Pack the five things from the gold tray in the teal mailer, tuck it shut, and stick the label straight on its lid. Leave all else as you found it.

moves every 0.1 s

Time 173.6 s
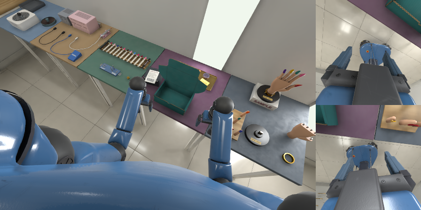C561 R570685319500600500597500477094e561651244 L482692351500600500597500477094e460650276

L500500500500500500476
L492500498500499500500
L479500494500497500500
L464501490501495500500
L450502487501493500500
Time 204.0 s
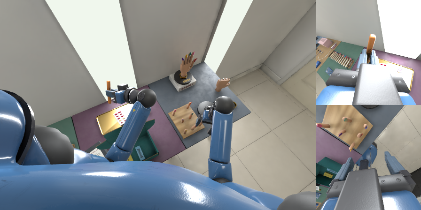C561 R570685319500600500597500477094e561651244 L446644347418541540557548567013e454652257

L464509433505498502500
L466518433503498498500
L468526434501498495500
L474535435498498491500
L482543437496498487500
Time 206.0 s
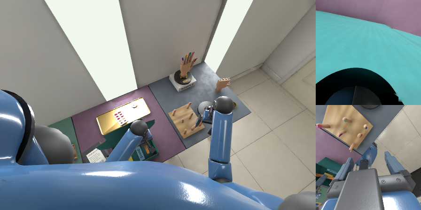C561 R570685319500600500597500477094e561651244 L485710301502600496589500546013e441648236

hold
L500512500
L501526500500501500500
L501534501
L499536502
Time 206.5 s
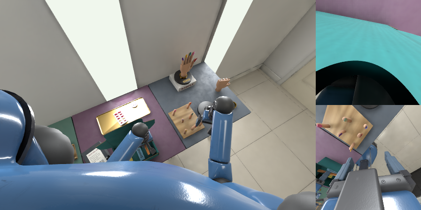C561 R570685319500600500597500477094e561651244 L486719302502600495589501545013e442648238

L499531501
L500523501
L500517501
L499513500500500499510
L499507499
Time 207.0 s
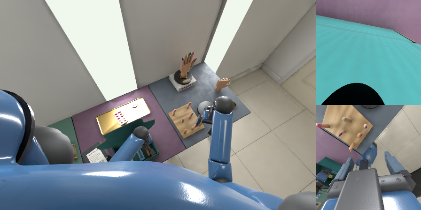C561 R570685319500600500597500477094e561651244 L485732302503600495589500545014e444649240

hold
hold
L500500500
hold
hold
L501486500
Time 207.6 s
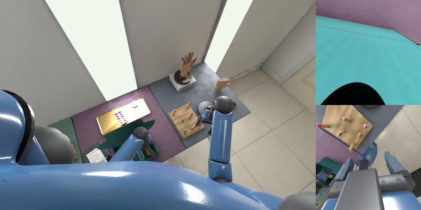C561 R570685319500600500597500477094e561651244 L485733302503600495589500545023e444649240

L501472500501500501500
L502462500502500501500
L506453501504500501540
L514444502509501502540
L522438503514501503540
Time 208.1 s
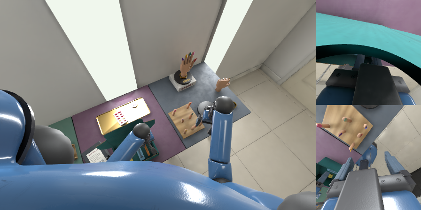C561 R570685319500600500597500477094e561651244 L488710303500600504590498544032e439648238

L530434507519502504540
L534433511522503505533
L532434518523503504500
L527437526523502503500
L515446534520502503500
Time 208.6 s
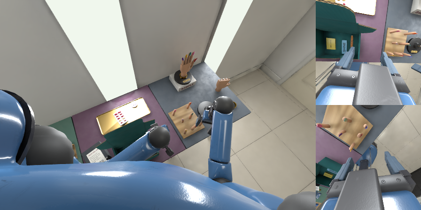C561 R570685319500600500597500477094e561651244 L504674311495590543592488537079e442650251

L502455542515503502500
L486464551511504499500
L472472555508504497500
L461483551505504496500
L455492544503504495500
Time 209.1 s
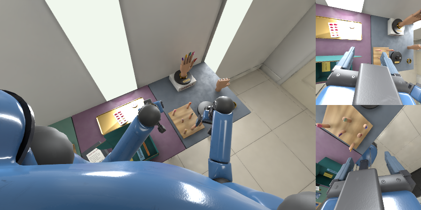C561 R570685319500600500597500477094e561651244 L495656337500581559594479528079e450651252

L453499535502503494500
L452504526500503493500
L451507520499503492500
L449511517498502491500
L448514514497502491500
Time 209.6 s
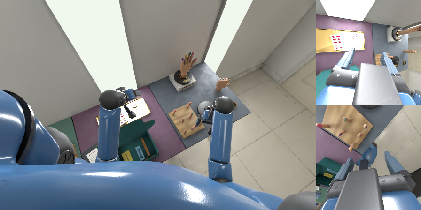C561 R570685319500600500597500477094e561651244 L468659352516580558591466523079e454651249

L445517512496502490500
L442521510493502489500
L439524508491503488500
L436529506489503487500
L438533505486502487500
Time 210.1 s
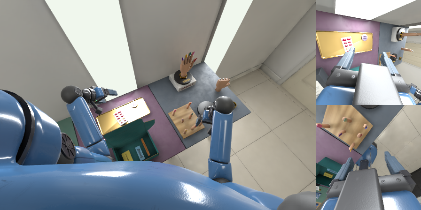C561 R570685319500600500597500477094e561651244 L435671357537581545583449524079e450651266

L447536505482502489500
L456539505480501491500
L471542505478500495500
L487546505475500499500
L506550505474500506500
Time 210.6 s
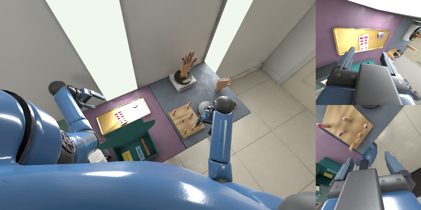C561 R571685319500600500597500477094e562651244 L415694360551585510575450543079e432643289

L521552502475499511500
L535552498477497516500
L543549495480497520500
L539537493486498518500
L529524494492498513500
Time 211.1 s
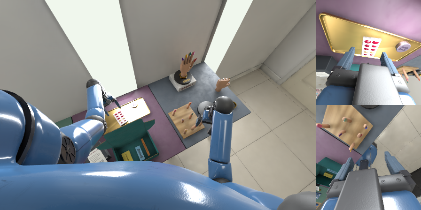C561 R570685319500600500597500477094e561651244 L432720359525594475581494558079e441639301

L515513496497498507500
hold
L500500500500500500500
hold
hold
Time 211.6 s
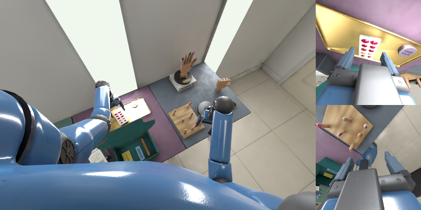C561 R571685319500600500597500477094e561651244 L437724358520594472580501560079e444639302

hold
L500499500
hold
L500499499
hold
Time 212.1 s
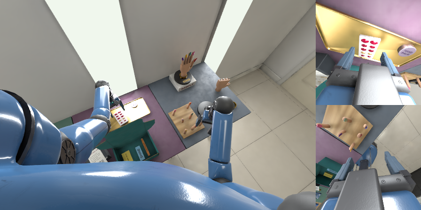C561 R570685319500600500597500477094e561651244 L436724358520594473580501560079e443639302

L500499500
hold
hold
L500509499
L499518499500501499500
L499520500
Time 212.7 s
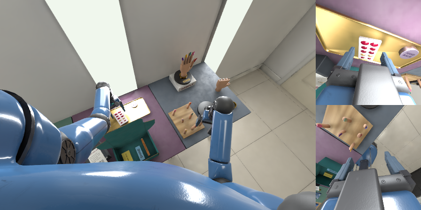C561 R570685319500600500597500477094e561651244 L436728358520594472581500559079e443638304

L499518500500500500483
L499511500500500500500
hold
hold
hold
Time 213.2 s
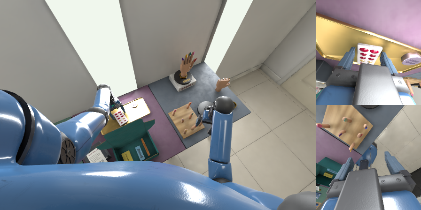C561 R570685319500600500597500477094e561651244 L436733358520594472581500559069e441635309

hold
hold
hold
L501489502500501500500
L503478506500502501500
L509472517501506502500
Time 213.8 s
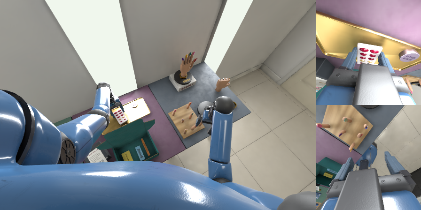C561 R571685319500600500597500477094e561651244 L437728359519594472582500558064e443637306

L515468530501512503500
L520463542501517504500
L525460550502521506500
L527457550503524509500
L528453544505526512500
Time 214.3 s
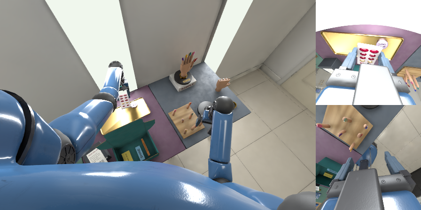C561 R571685319500600500597500477094e561651244 L448707382499596472596508527064e452624322

L527451532507527515500
L524450520508527517500
L520451508509526519500
L516452499509525521500
L512454491507523523500
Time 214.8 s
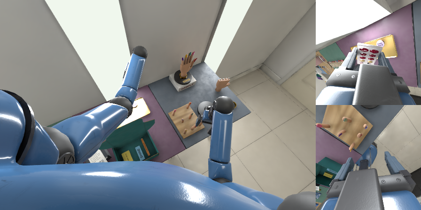C561 R570685319500600500597500477094e561651244 L461680392458591498589541481064e468630316

L509454485505522524500
L504454477503522525500
L498455469501521527500
L490458458498520527500
L482461449495519527500
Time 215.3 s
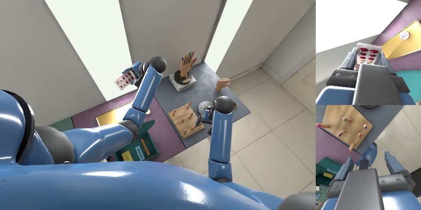C561 R570685319500600500597500477094e561651244 L462655378427562527547575454064e472642293

L474469441491516524500
L467478437489513521500
L463487435488510517500
L462496435487508513500
L462505435487506510500
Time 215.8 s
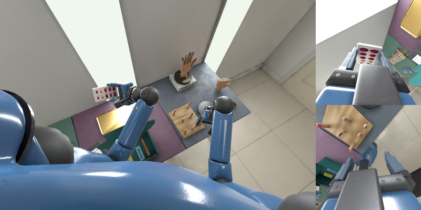C561 R570685319500600500597500477094e561651244 L446644344417541538506573432064e456652260

L462512435487504507500
L463518435487503504500
L466524436488502502500
L470530436488501499500
L474534436488500495500
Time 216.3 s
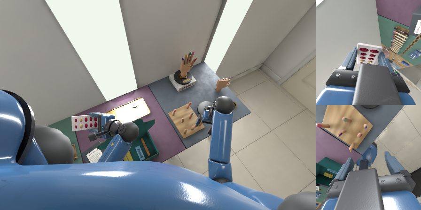C561 R570685319500600500597500477094e561651244 L427655309417544534496556417064e432642224

L482538438488498490500
L491540442488497486500
L505539453489496483500
L519537466490494480500
L535539481491492477500
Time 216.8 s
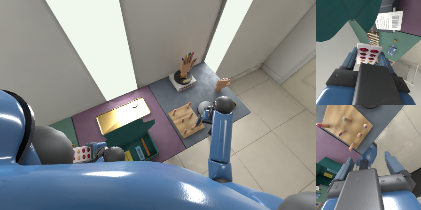C561 R571685320500600500597500477094e561651244 L426676281431571518513536408064e414627211

L548542493491492475500
L558543506492492475500
L563543516493491475500
L563541523494492477500
L559537525495493480500
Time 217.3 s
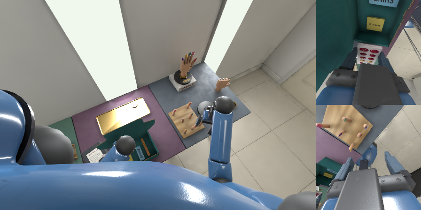C561 R570685319500600500597500477094e561651244 L455699285467595498538511408064e428639221

L546529522496494484500
L533520518497496488500
L518510510499498493500
L506502503
L501500501
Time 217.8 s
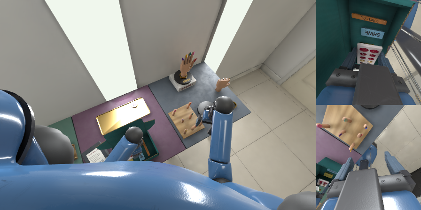C561 R570685319500600500597500477094e561651244 L470709291485598492545500411064e436645229

hold
L500502501
L500515500
L500530500
L500535500
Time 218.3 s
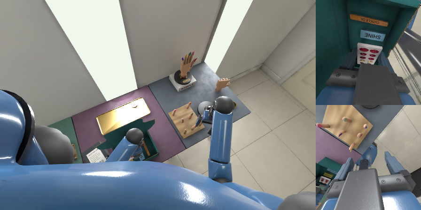C561 R570685319500600500597500477094e561651244 L470716292485599492545500411064e437645230

L500533500
L500526500
L500517500500500500510
L500508500
hold
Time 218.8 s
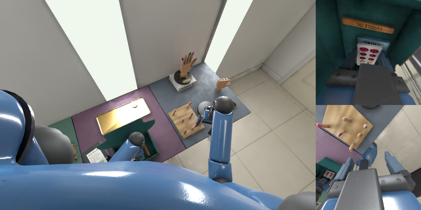C561 R570685319500600500597500477094e561651244 L470728292484598492545500411065e439646232

hold
L500500500501500499500
hold
hold
hold
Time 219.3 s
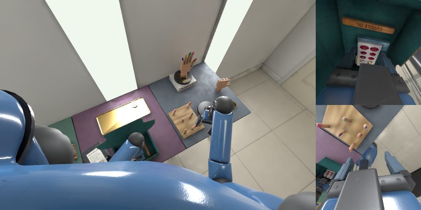C561 R570685319500600500597500477094e561651244 L470728292485599493545500411074e438646232

hold
hold
L500483499
L502466498500500500492
L509459495501500499500
L517458490502500499500
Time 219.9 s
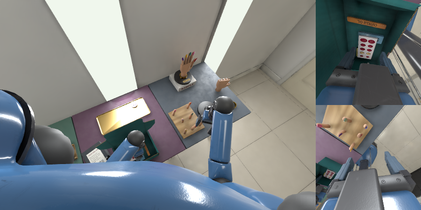C561 R570685319500600500597500477094e561651244 L473714290486599494545501411074e435645230

L531460485504500498500
L543464481506500496500
L547467485507499494500
L547468495507498493500
L542469512506495492500
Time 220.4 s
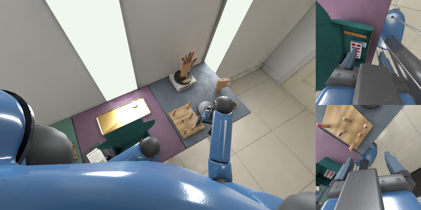C561 R571685319500600500597500477094e561651244 L496694285495600507547508412066e428646243

L534470529506493492500
L527471547505490492500
L522473562504488491500
L515477570504485492500
L510482574503483494500
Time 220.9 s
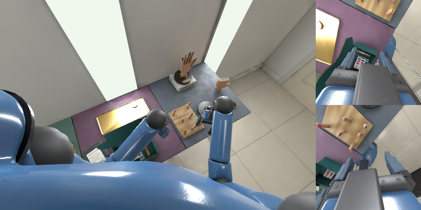C561 R570685319500600500597500477094e561651244 L509680316508598515568506427066e449651253

L506489576501481496500
L502494576499479497500
L496501575497476500500
L490509573494474502500
L482518567491472504500
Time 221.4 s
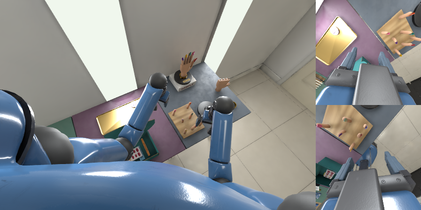C561 R570685319500600500597500477094e561651244 L506681357503599511593501463066e468648280

L473525560490470505500
L464534549492471504500
L456543537494472503500
L451549524496473502500
L448551514499474500500
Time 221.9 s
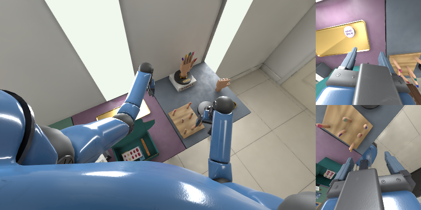C561 R570685319500600500597500477094e561651244 L484702379496600496599505515066e468638303

L448552505502477499500
L450551500503480498500
L459543497503484498500
L470531496503488498500
L484518496502493499500
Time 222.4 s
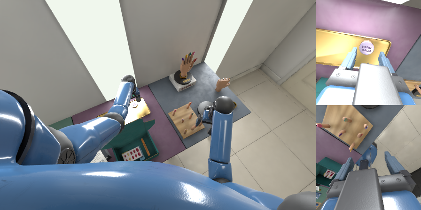C561 R571685319500600500597500477094e561651244 L462724379501600499589500545066e458639304

L495507498
hold
hold
hold
hold
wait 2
